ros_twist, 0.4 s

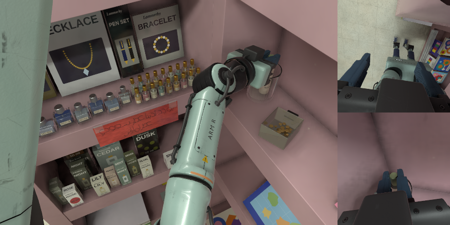R 300 -557 1418, 35 -90 -25, -93 -36 0, 16. L 311 173 1273, 0 0 -100, 0 -100 0, 94. Camera -113 -154 1803, 66 -21 -72, -38 -92 -8

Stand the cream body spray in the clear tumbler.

right_twist: {linear: {x: 0.001, y: 0.000, z: -0.006}, angular: {x: 0.01, y: 0.01, z: 0.00}}
right_gripper: {position: 0.000}
left_twist: {linear: {x: 0.000, y: 0.000, z: 0.000}, angular: {x: 0.00, y: 0.00, z: 0.00}}
left_gripper: {position: 0.094}
